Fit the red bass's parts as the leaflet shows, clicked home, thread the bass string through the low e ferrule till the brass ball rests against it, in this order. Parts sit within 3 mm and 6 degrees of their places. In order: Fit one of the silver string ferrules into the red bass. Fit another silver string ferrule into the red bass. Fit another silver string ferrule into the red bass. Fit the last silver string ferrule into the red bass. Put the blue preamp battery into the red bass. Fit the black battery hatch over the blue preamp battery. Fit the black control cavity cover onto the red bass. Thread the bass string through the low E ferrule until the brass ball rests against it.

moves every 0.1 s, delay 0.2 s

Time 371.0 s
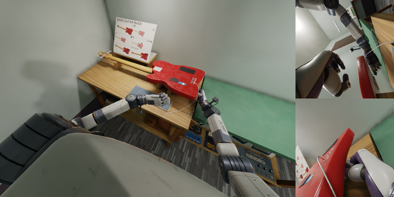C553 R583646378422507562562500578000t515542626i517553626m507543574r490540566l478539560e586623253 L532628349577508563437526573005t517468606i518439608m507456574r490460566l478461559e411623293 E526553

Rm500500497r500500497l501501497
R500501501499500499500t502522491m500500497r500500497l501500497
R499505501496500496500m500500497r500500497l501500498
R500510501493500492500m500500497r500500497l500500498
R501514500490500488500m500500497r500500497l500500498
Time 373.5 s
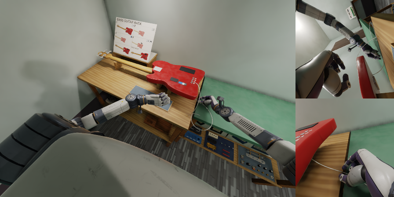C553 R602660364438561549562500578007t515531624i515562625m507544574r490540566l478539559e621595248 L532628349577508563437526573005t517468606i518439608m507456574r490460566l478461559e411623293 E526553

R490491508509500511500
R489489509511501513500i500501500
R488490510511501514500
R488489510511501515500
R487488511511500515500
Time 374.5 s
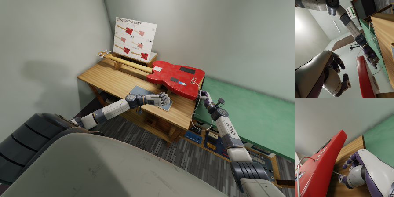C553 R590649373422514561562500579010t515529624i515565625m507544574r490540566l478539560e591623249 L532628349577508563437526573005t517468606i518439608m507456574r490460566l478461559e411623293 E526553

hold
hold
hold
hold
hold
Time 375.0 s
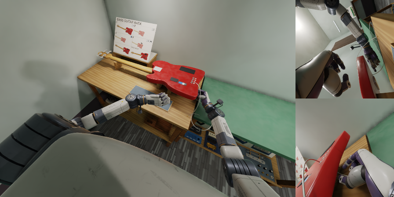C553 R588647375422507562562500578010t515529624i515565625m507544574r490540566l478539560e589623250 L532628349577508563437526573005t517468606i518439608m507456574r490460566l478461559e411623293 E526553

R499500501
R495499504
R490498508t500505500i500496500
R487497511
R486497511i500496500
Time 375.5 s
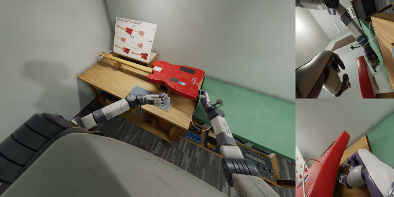C553 R587647376422507562562500578010t515529624i515565625m507544574r490540566l478539560e588623251 L532628349577508563437526573005t517468606i518439608m507456574r490460566l478461559e411623293 E526553

R491498507501501500500t500503499m500499500
Rt500509498i501492498m500499498r500501498l501500498
Rt500503499i500497499m499500500r500501500l501500500
Rt500507498i501492498m500500498r500501498l500500498
Rt500500501i500500501m500500501r500500501l500500501
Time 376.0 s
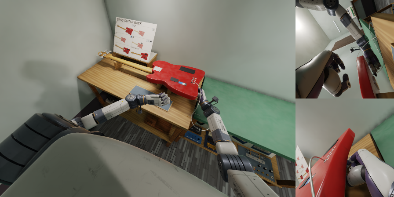C553 R583646379422507562563500578000t515538623i516557624m507543573r490540565l479539559e586623254 L532628349577508563437526573005t517468606i518439608m507456574r490460566l478461559e411623293 E526553

Ri500500502
Rt500500501i500500501
Rt500503501i500496501
Ri501495500
Rt500505500i501495499
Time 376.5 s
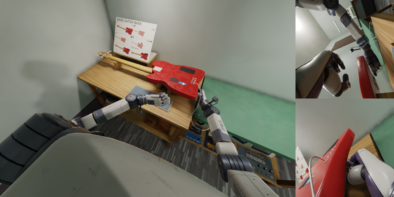C553 R583646379422507563563500578000t515539624i516555626m506543574r490541566l479539560e586623254 L532628349577508563437526573005t517468606i518439608m507456574r490460566l478461559e411623293 E526553

Rt500507499i501493498
hold
Rt500506499
Rt500506498i501493498
Rt501514495i502486495m500500498r500500498l500500498
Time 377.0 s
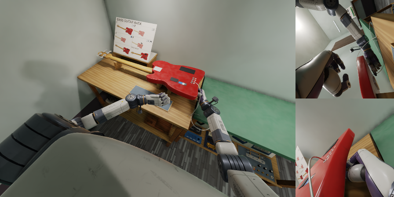C553 R583646379422507563563500578000t515542625i516553626m506543574r490541566l479539560e586623254 L532628349577508563437526573005t517468606i518439608m507456574r490460566l478461559e411623293 E526553

Rt502521491i504479491m500500497r500500497
Rt502522490i504479490m500500497l501500497
R500501500499500500500m500500497r500500497
R500504500497500497500m500500497r500500497l501501498
R500509500494500493500m500500497l500500498
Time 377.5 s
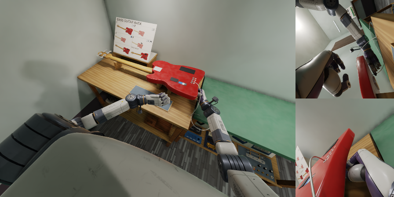C553 R583646379422507563563500578000t515543625i517552626m506544570r490540562l479539557e586623254 L532628349577508563437526573005t517468606i518439608m507456574r490460566l478461559e411623293 E526553

R500513499491499489500m500500497r500500497l500500498
R502516498489499486500m500500497l500500498
R506517496488500484500m500500497r500501497l500501498
R509517493487500484500m500500497l500501498e540474497
R513514490488500485500m500501498l500501498e546465499
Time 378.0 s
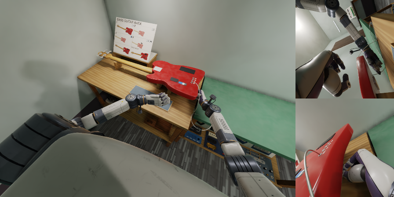C553 R584653378426531559562500578000t514543625i517552626m507544565r491541558l479540553e595619252 L532628349577508563437526573005t517468606i518439608m507456574r490460566l478461559e411623293 E526553

R517512486489500486500m500501498r499501499e545457503
R523510481491500488500m500501499r499501499l500501499e542454501
R529506477492500490500e537457498
R531505475493500493500r500501499e529467493
R528501477495499495500t503521491e521477489
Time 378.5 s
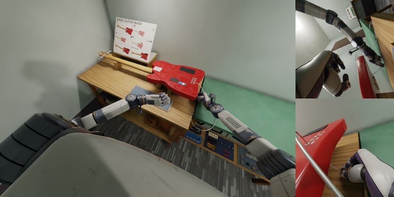C553 R594659370436556552563499578000t514543625i517552626m507545563r490542556l478542551e615600252 L532628349577508563437526573005t517468606i518439608m507456574r490460566l478461559e411623293 E526553

R518501484t503516493i503484493m500500502r500500501l500500501
Rt502504498i501495498m500499506r500500504
R500501499499500500500t501494500i499506500m500497508r500498508l501497506
Rt501491500i499508500m500499509r500499505l501498505
Rt501491500i499509500l500499503
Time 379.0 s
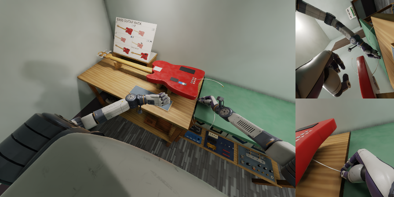C553 R602660364438561549562500578000t515541624i517553625m507543568r490542560l478541553e621594248 L532628349577508563437526573005t517468606i518439608m507456574r490460566l478461559e411623293 E526553

Rt500495500i499505500m500500502r500500502l500500502
Rt500499500i500501500m500500501
R499499500t500496500i500504500r500500502
R495497503502499502500r500500502l500500502
R494495505504500505500t500496500i499504500
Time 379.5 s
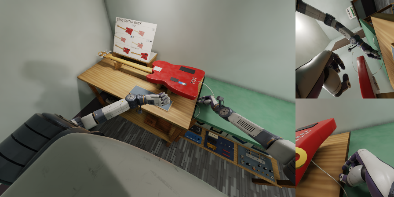C553 R602660364438561549563500578004t515533624i516560625m507543574r490541565l478539558e621593249 L532628349577508563437526573005t517468606i518439608m507456574r490460566l478461559e411623293 E526553

R493495505506500508500r500499501
R491491507509500511500
R489491508510500513500l501500500
R488489510511501514500
R488488511512501514500
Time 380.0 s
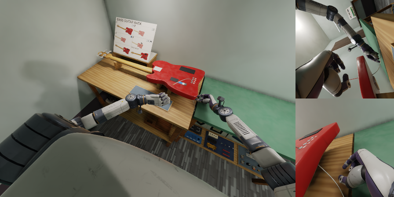C553 R597656367430546555562501579009t515529624i515564625m507543574r490540566l478539560e610612243 L532628349577508563437526573005t517468606i518439608m507456574r490460566l478461559e411623293 E526553

R487489510512501514500
R488489510511500513500
R487489510510500513500
R489491509509500511500e478506513
R491493507507501509500e485503510
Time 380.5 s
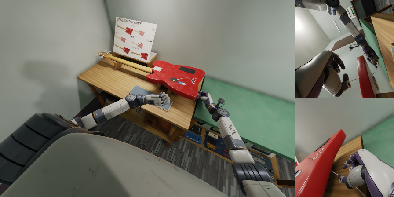C553 R591649373423518561562500578010t515529624i515564625m507543574r490540566l479539559e594623247 L532628349577508563437526573005t517468606i518439608m507456574r490460566l478461559e411623293 E526553

R495495505505501505500
R498498502502500502500
hold
hold
hold
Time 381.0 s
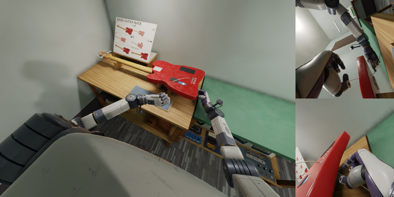C553 R588647375422507562562500578010t515529624i515564625m507543574r490540566l479539559e589623250 L532628349577508563437526573005t517468606i518439608m507456574r490460566l478461559e411623293 E526553

hold
hold
hold
hold
hold
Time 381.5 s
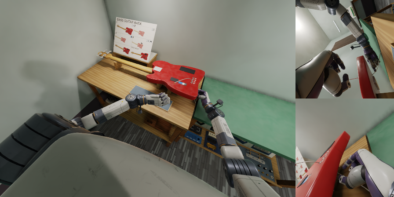C553 R588647375422507562562500578010t515529624i515564625m507543574r490540566l479539559e590623250 L532628349577508563437526573005t517468606i518439608m507456574r490460566l478461559e411623293 E526553

hold
hold
hold
hold
hold
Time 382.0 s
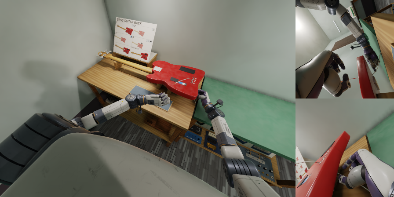C553 R588647375422507562562500578010t515529624i515564625m507543574r490540566l479539559e590623250 L532628349577508563437526573005t517468606i518439608m507456574r490460566l478461559e411623293 E526553

hold
hold
hold
hold
hold
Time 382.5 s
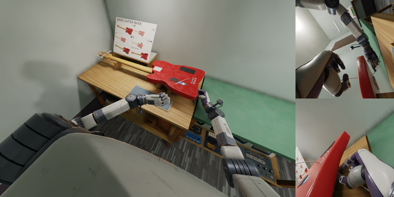C553 R588647375422507562562500578010t515529624i515564625m507543574r490540566l479539559e590623250 L532628349577508563437526573005t517468606i518439608m507456574r490460566l478461559e411623293 E526553

hold
hold
R495499503
R489498506t500505500i501496500
R485498508
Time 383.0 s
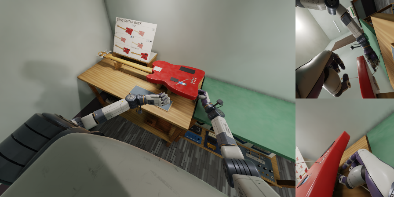C553 R588647375422507562562500578010t515529624i515564625m507543574r490540566l479539559e589623250 L532628349577508563437526573005t517468606i518439608m507456574r490460566l478461559e411623293 E526553

R487498507t500501500i500499500
R492499505t500506498i500494498m500500499r500500499l500500499
R497499502t500499500i499500500m499500500r500501500l500499500
Rt501507498i501494498m500500499r500500499l500500499
Rt500501501i500499501m500501500r500500501l500500501
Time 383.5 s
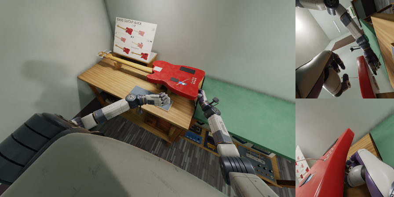C553 R583646378422507562562500578001t515535623i516558624m506543574r490540566l479539559e587624252 L532628349577508563437526573005t517468606i518439608m507456574r490460566l478461559e411623293 E526553

Rt500502501
Rt499501501i500500501m500500501
Rt499503500i500496500
Rt500504500
Rt500504500i500496500
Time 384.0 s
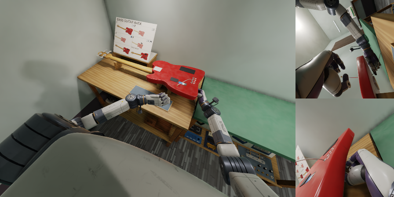C553 R583646378422507562562500578000t515538624i516556625m506543574r490540567l479539560e587624252 L532628349577508563437526573005t517468606i518439608m507456574r490460566l478461559e411623293 E526553

R500501500t500504500i500496500
R500503501498500498500t500505500i501495499
R499507502495500495500t500506500i501494499
R500510503492500491500t500506499i501494498
R501514502491500488500t500506499
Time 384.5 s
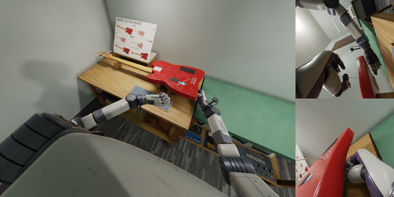C553 R583647378422511562562500578000t515541625i516553626m506543575r490540567l479539560e588623252 L532628349577508563437526573005t517468606i518439608m507456574r490460566l478461559e411623293 E526553

R503514500490500487500t501505498r500500499
R506515497489500486500t501513495i502488496m500500497r500500497l500500498
R510514493489500486500t502520491i503481492l501500497
R513514490489500486500t502522491i504479491m500500497r500500497e542465502
R516511487490500487500i503478490m500500497r500500497l501501497e544457504
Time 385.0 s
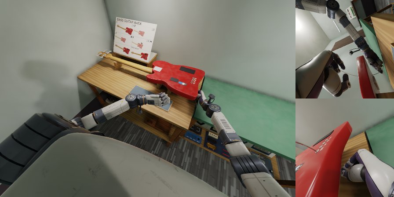C553 R585655377428538558562500578000t515543625i517553626m506543572r490540564l479539558e600616252 L532628349577508563437526573005t517468606i518439608m507456574r490460566l478461559e411623293 E526553

R522508483490500488500m500500497r500500497e542451505
R525506479492499491500m500500497r500500497l500500498e533460499
R528503478494500494500m500500497r500500497l500500498
R525503478496500496500m500500497l500500498
R522501482497500497500t503521491i503479490r500500498
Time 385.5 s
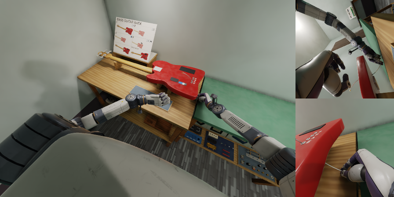C553 R596660368436558551563500578000t514543625i517552626m506544568r490540560l479540554e618597251 L532628349577508563437526573005t517468606i518439608m507456574r490460566l478461559e411623293 E526553

R513501489498499498500t503514494i502486494m500500501r500500501l500500501
R506500495t502501498i500498498m500500505r500500502l500499504
Rt501493499i499508500m500500506r499501505l500499503
Rt500491500i497509500m500500506
Rt499492500i497509500r500500504l500500502
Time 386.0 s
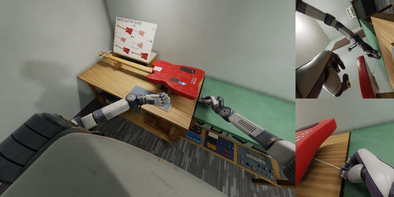C553 R602660363438561549562500578000t516540624i517553625m506543571r490540561l478539556e622594248 L532628349577508563437526573005t517468606i518439608m507456574r490460566l478461559e411623293 E526553

Ri499504500r500500502
Rt500499500i500501500r500500502
R498499501t500496500i499504500l501500502
R495497504502500503500
R494495506504500506500
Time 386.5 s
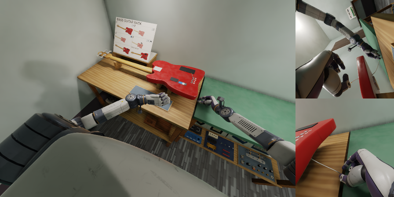C553 R602660363438561549562500578005t515532624i516561625m507543574r490540566l478539559e622594248 L532628349577508563437526573005t517468606i518439608m507456574r490460566l478461559e411623293 E526553

R491494506507500509500
R490490508509500511500
R488490509510500513500
R488489511511500514500
R487490511512501514500
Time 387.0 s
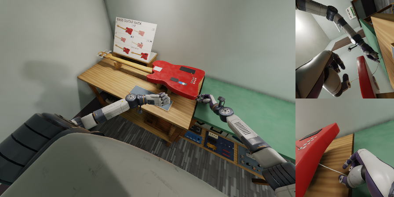C553 R597655367430545555562501579009t515529624i515564625m507543574r490540566l479539560e611611243 L532628349577508563437526573005t517468606i518439608m507456574r490460566l478461559e411623293 E526553

R487489511512501514500
R487489510511501513500
R487489510510500513500
R489492509508500511500
R491493507507500508500
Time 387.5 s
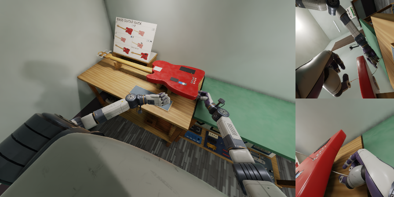C553 R591649373423517561562500578009t515529624i515564625m507543574r490540566l479539560e594622247 L532628349577508563437526573005t517468606i518439608m507456574r490460566l478461559e411623293 E526553

R495496504504501505500
hold
hold
hold
hold
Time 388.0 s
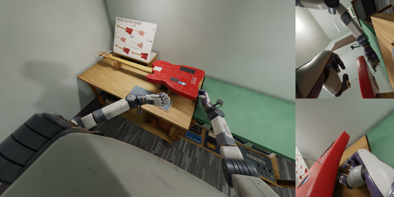C553 R588647375422507563563500578009t515529624i515564625m507543574r490540566l479539560e589624250 L532628349577508563437526573005t517468606i518439608m507456574r490460566l478461559e411623293 E526553

hold
hold
hold
hold
hold
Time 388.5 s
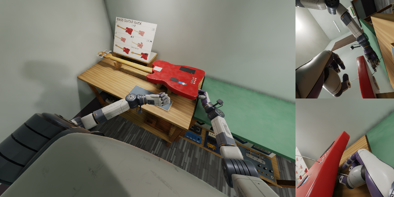C553 R588647375422507563563501578009t515529624i515564625m507543574r490540566l479539560e589624250 L532628349577508563437526573005t517468606i518439608m507456574r490460566l478461559e411623293 E526553

R496499503
R491498506t500505500i500496500
R488497508500499499500
R488497508i500496500
R493498506t501503499i501497499e500497505
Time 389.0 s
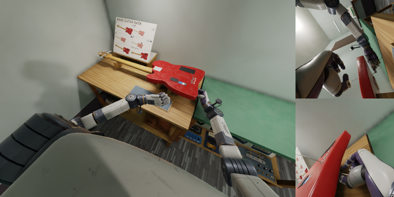C553 R586646376422507562562500578005t515533624i515562625m507543574r490540566l479539560e588624251 L532628349577508563437526573005t517468606i518439608m507456574r490460566l478461559e411623293 E526553

Rt500499500i500501500e501498502
Rt500503499i500497499l500500499
Rt500502501i500498501l500501500
Rl500500501
Rt500502501i500497501l500500501
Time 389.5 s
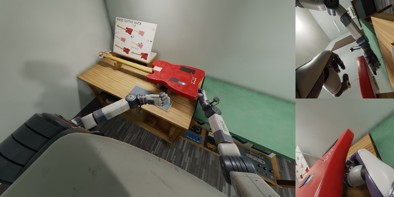C553 R584646378422507562562500578000t515536624i516558625m507543574r490540566l479539559e588623253 L532628349577508563437526573005t517468606i518439608m507456574r490460566l478461559e411623293 E526553

Rt500504500i501495500
Rt500505500i501494500
Rt500505500i501494499
R500501500t500506500i501494499
R499504500498500497500t500507499i501494498
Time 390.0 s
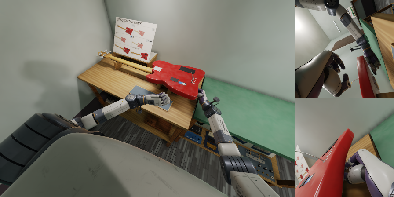C553 R584646378422507562562500578000t515540625i517553626m506543574r490540566l478539560e588623253 L532628349577508563437526573005t517468606i518439608m507456574r490460566l478461559e411623293 E526553

R499507501496500494500t500507499
R500511501493500491500t501506497i501494498l500500499
R501514500490500488500t501510496i501490497m500500497r500500497l501500497
R504515498489500486500t501513495i502486495
R506515496489500486500m500500497r500500497l501500497
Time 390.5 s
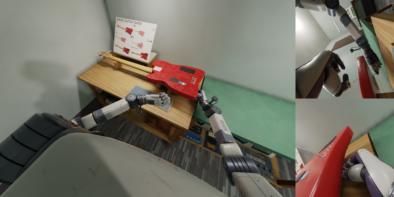C553 R584651378423522561562500578000t515542625i517552626m506543573r490540565l479539559e592621252 L532628349577508563437526573005t517468606i518439608m507456574r490460566l478461559e411623293 E526553

R509514494489500486500m500500497r500500497l501500497
R511513491489500486500m500500497
R516510488490500487500m500500497r500500497l500500498
R520508485492500490500m500500497r500500497l500500498
R520505484494500493500m500500497l500500498
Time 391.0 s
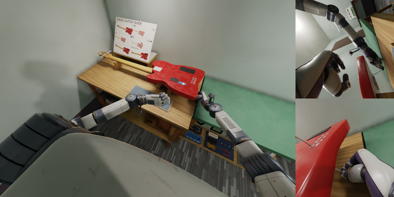C553 R589658374432550554562499578000t515542625i517551626m507544568r490540561l479539555e609608252 L532628349577508563437526573005t517468606i518439608m507456574r490460566l478461559e411623293 E526553

R517504485495500495500m500500497r500501497l500501498
R514502488m500500497
R513501490497499498500m500501498l500501499
R511501490498499498500r500501499l500501499
R511499491498500498500m500501499
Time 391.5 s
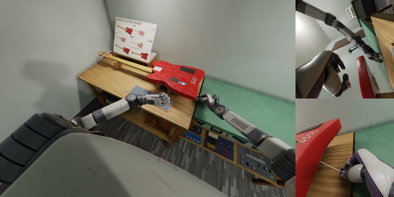C553 R597660367437559550562500578000t515542625i517551626m507544564r490541557l478540552e618597250 L532628349577508563437526573005t517468606i518439608m507456574r490460566l478461559e411623293 E526553

R507500494499500499500r499502499l500501499
hold
hold
hold
hold
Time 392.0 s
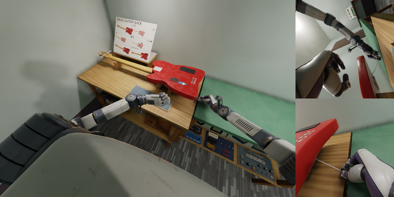C553 R600659365437560550562500578000t515542625i517551626m507545563r490543556l478542551e620595249 L532628349577508563437526573005t517468606i518439608m507456574r490460566l478461559e412623293 E526553

hold
hold
hold
hold
hold
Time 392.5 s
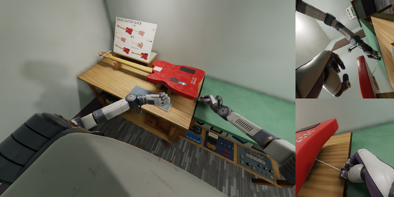C553 R600659365437560550562500578000t515542625i517551626m507545563r490543556l478542551e620595249 L532628349577508563437526573005t517468606i518439608m507456574r490460566l478461559e412623293 E526553

hold
hold
hold
hold
Rt501511496i501489496m500500501l500500501
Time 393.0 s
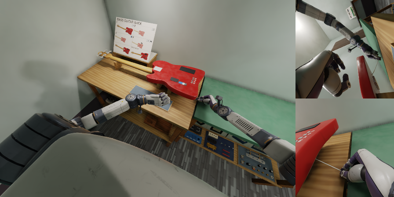C553 R600659365437560549562500578000t515542625i517551626m507545563r490543556l478542551e620595249 L532628349577508563437526573005t517468606i518439608m507456574r490460566l478461559e411623293 E526553

Rt501503498i500498499m500499504r500500503l501499503
Rt500492499i499509500m500499506r500498508l501498507
Rt500488500i498514500m500498508r500498506l501498504
Rt499487500i498514500m500499507
Rt500492500m500499504r500500502l500500502
Rt500498500i500502500m500500502
Rm500501501r500500502
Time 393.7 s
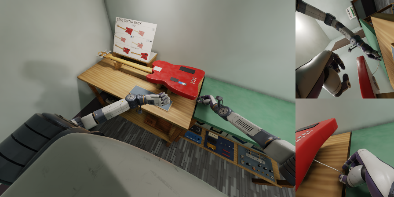C553 R601660365438561549562500578011t515528625i515565625m507543573r490541563l478540557e620595249 L532628349577508563437526573005t517468606i518439608m507456574r490460566l478461559e411623293 E526553

R503497498r500500502l500500501
R510491492500500499500
R514480489501499498500r500499501l501500501
R512465491501499496500e522452498
R507455494501498494500e520434508
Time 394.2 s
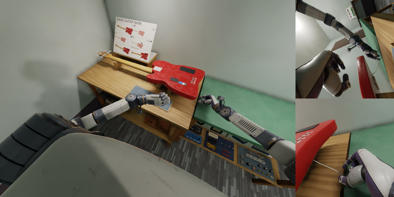C553 R604656362438561549562499578011t515529625i515565625m507544574r490541566l478540559e624591246 L532628349577508563437526573005t517468606i518439608m507456574r490460566l478461559e411623293 E526553

R507448496501498492500l500499500e516425510
R505447496501497491500e509431508
R505447499501497489500e502434507 Le499500500
R505449502501497488500e497439507
R503457505501497488500e493450508
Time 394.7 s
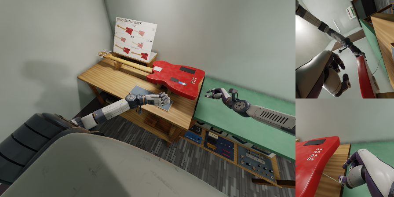C553 R607633360445568549558489580010t515529625i515565625m507544574r490540566l478539559e630558250 L532628349577508563437526573005t517468606i518439608m507456574r490460566l478461559e411623293 E526553

R501468506501497490500
R501482504
hold
hold
hold
